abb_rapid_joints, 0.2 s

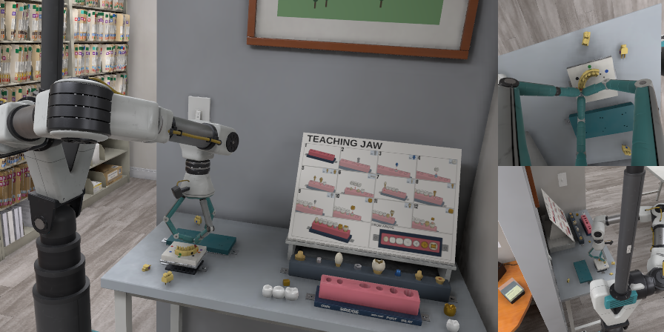R joints 115 29 -113 107 -80 77 114, 465 -48 51, 3 -7 -100, -76 65 -7, 6, tips 0 -9 166, 8 4 167, -8 5 166. Torso joints 272. Camera 881 -980 579, -28 92 -28, 95 31 6
MoveAbsJ [115.3,28.7,-112.7,107.1,-80.1,76.5,114.3], vmax, fine, tool0;
g_MoveTo 6.2;
Set_thumb [0.0,-9.0,166.2];
Set_index [8.5,4.5,166.7];
Set_middle [-8.3,5.3,166.2];
Set_torso [271.8];

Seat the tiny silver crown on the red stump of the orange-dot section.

MoveAbsJ [115.1,29.1,-112.7,107.2,-80.2,76.1,114.6], vmax, fine, tool0;
g_MoveTo 0.0;
Set_thumb [0.0,-4.9,164.2];
Set_index [2.1,1.3,163.1];
Set_middle [-0.6,2.1,161.5];
